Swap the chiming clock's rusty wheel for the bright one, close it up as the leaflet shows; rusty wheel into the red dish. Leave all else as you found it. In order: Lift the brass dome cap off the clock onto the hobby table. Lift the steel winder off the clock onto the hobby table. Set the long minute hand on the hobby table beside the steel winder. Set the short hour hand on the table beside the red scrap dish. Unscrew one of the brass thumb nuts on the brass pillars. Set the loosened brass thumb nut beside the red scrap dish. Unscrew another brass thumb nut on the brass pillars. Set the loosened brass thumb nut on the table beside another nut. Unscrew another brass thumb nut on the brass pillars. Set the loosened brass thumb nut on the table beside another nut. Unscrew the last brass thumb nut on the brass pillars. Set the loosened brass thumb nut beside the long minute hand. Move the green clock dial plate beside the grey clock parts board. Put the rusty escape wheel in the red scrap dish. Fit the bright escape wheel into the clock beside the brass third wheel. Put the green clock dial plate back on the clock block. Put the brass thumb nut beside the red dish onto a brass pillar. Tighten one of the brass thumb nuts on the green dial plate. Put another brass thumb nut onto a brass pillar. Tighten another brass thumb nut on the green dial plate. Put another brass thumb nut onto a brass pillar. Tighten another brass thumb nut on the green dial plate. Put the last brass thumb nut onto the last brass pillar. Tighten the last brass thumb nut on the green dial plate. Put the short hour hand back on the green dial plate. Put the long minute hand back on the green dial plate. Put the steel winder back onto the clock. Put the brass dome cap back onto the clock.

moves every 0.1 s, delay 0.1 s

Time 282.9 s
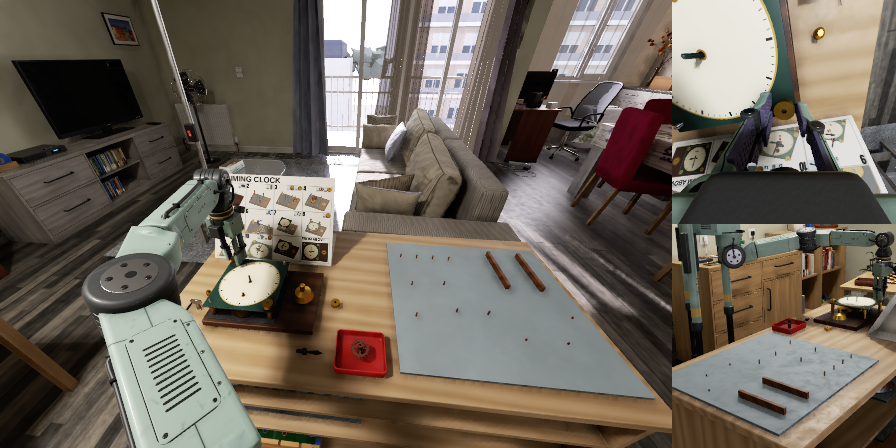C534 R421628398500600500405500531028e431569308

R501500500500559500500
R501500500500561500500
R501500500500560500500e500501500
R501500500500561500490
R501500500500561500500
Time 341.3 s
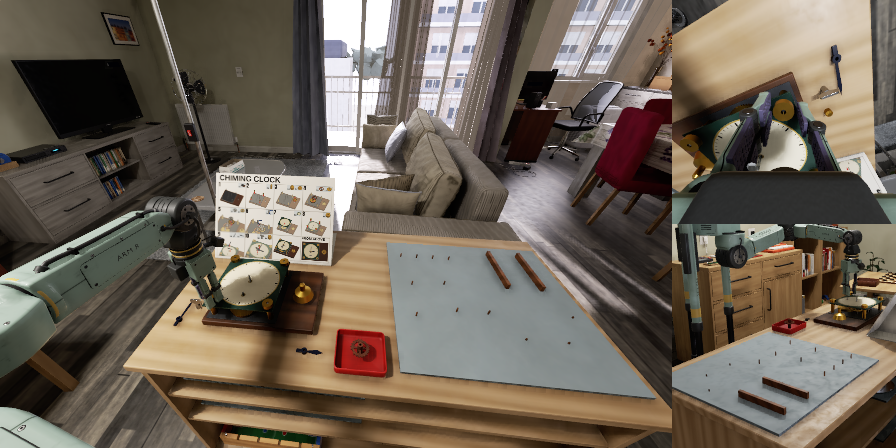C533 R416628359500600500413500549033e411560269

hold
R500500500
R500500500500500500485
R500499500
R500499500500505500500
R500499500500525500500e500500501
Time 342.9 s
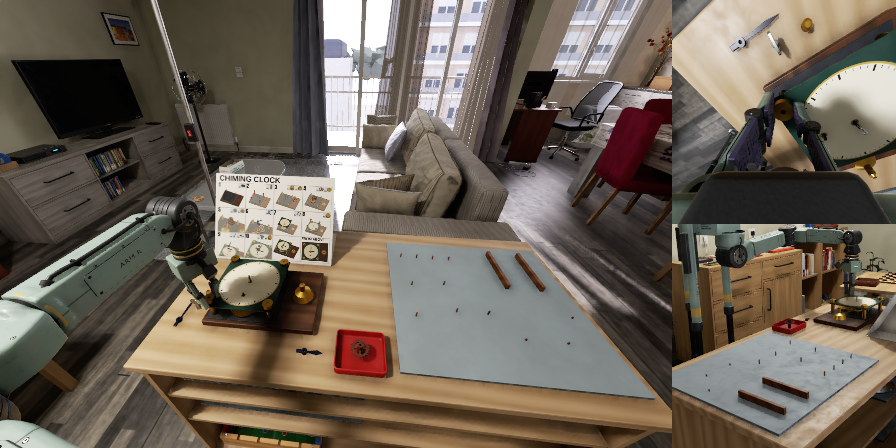C534 R417628359500600500569500573024e409568269

R500500499500561500500
R500500499500561500500e499505499
R500500499500560500500
R500500499500562500500e499505499
R500500499500562500500
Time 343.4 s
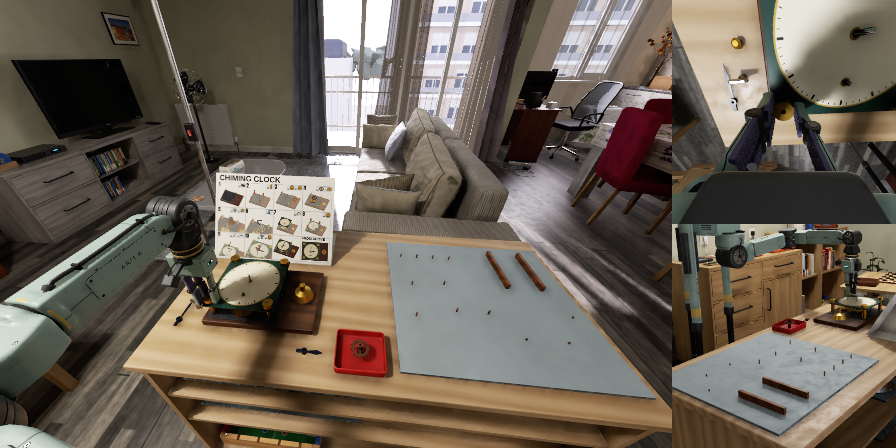C534 R417628359500600500599500484024e408571269

R499500499500561500500e500502501
R499500500500561500500
R499500500500560500500e500502501
R499500500500561500500
R500500500500562500500e499504499
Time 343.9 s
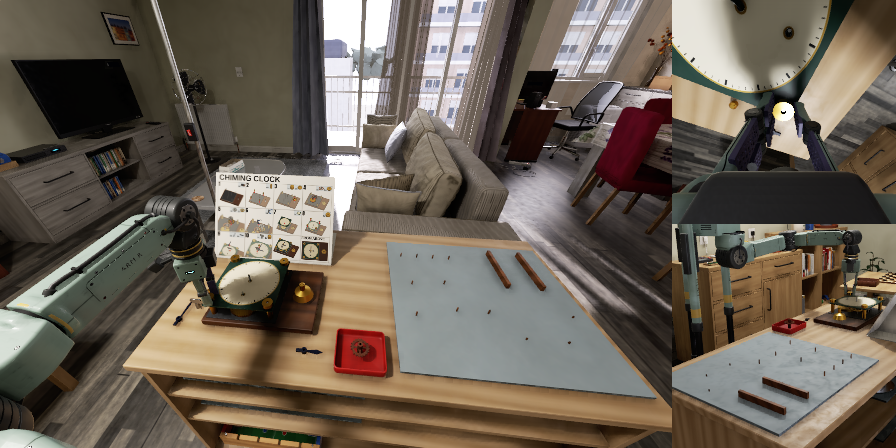C534 R417627359500600500530500405024e408573269

R500500500500561500500
R500500500500561500500e500502501
R500500500500561500500
R500500500500561500500e500503500
R500500500500557500515
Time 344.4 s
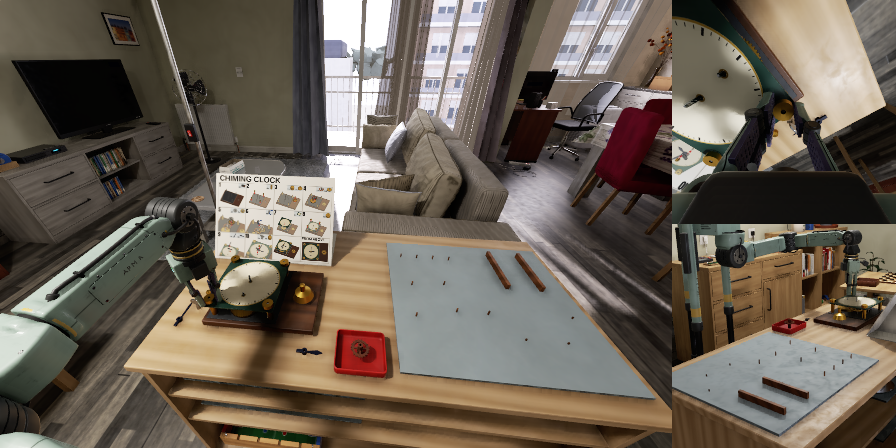C533 R416628359500600500422500437024e408576269

R500500500500537500509
R500500500500511500500
R500500500500479500500e500496499
R500500500500454500500
R500500500500441500500e500495499
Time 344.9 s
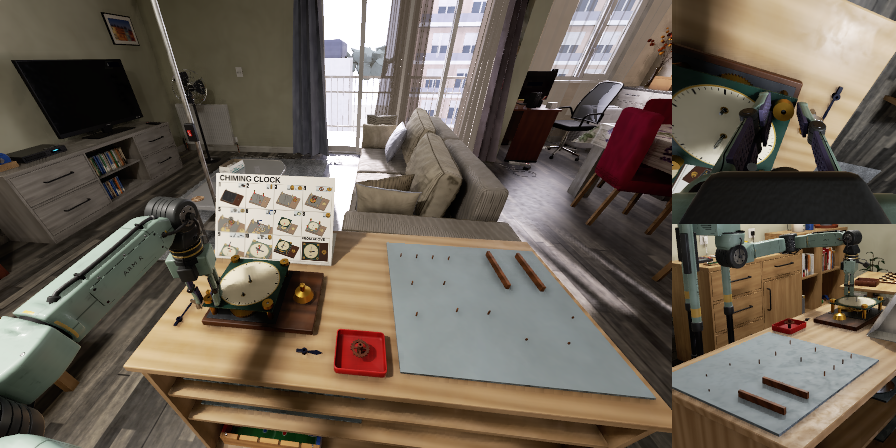C534 R416628359500600500401500483033e408577269

R500500500500439500500
R500500500500438500500e501493501
R501500500500439500500
R500499500500440500500
R500499500500440500500e500496500
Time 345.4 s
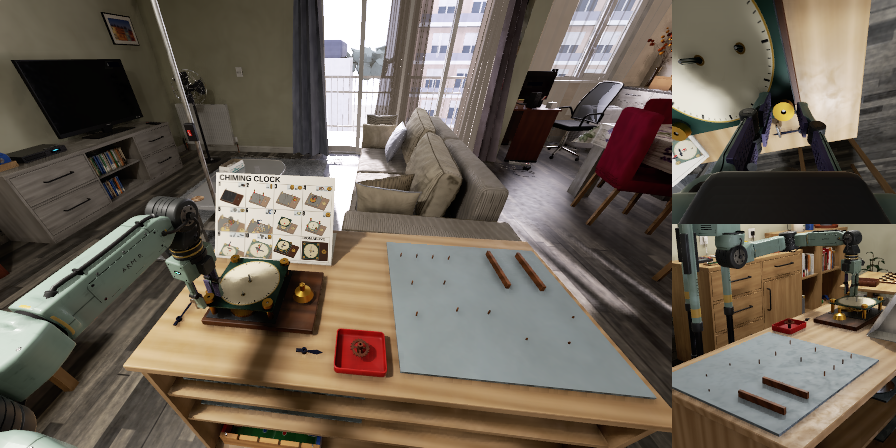C533 R417628359500600500466500406033e408574269

R500501499500439500500
R500501500500440500500e500495498
R500501500500440499500e501493501
R500499501500438499500
R501499500500439500500
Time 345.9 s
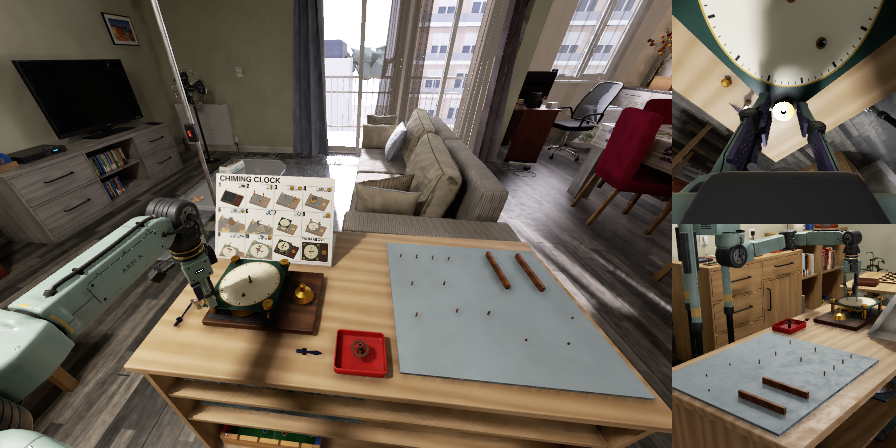C534 R417628359500600500575500434033e408572269

R500500500500439500500e501493501
R500500500500440500500
R500500500500439500500
R500500500500440500500e501493501
R500500500500440500500
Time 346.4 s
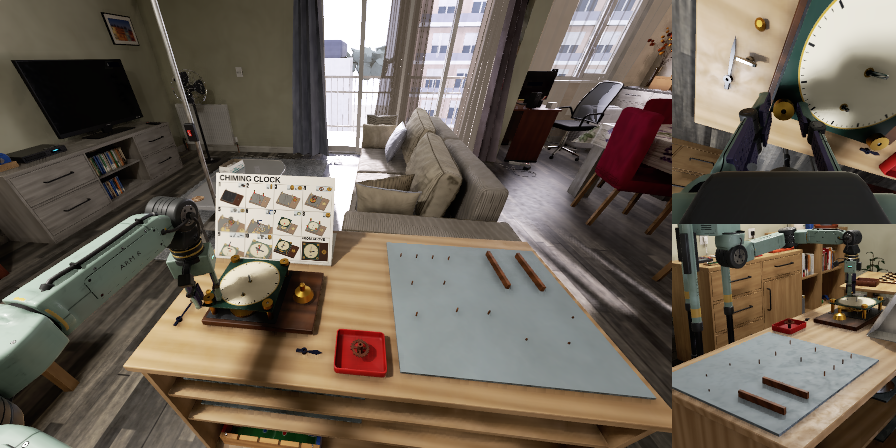C533 R417628359500600500596500526033e408570269

R500499501500439500500e502490500
R500500501500438500500
R499500500500440500500e501493499
R499500500500439500500
R499500500500439500500e502490499
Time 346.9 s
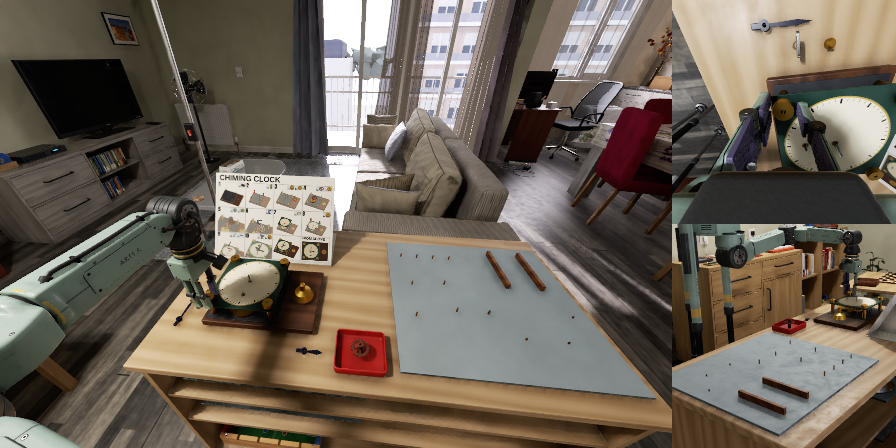C534 R417628359500600500511500599033e409566269

R500500500500440500500
R500500499500439500500e502490498
R500499500501442500500
R500499500500463500500
R500500500500485500500e501496499
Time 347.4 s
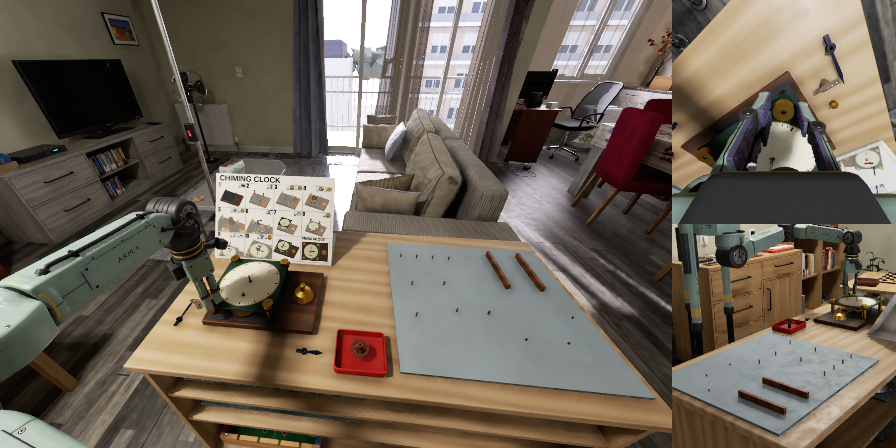C534 R416628359500600500424500565033e410561269

hold
hold
R500500500500501500485
R500500500500505499500
R500500500500525499500
